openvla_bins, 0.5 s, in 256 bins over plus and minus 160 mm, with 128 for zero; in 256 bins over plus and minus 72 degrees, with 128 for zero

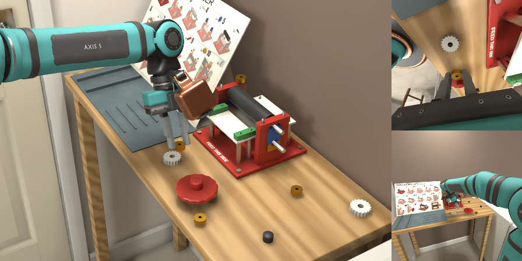R -38 24 1301, 18 96 20, 91 -24 34, 25. Base. Camera 837, 0 -82 -57

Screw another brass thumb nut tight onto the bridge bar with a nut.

172 43 159 128 85 98 30 128 128 128
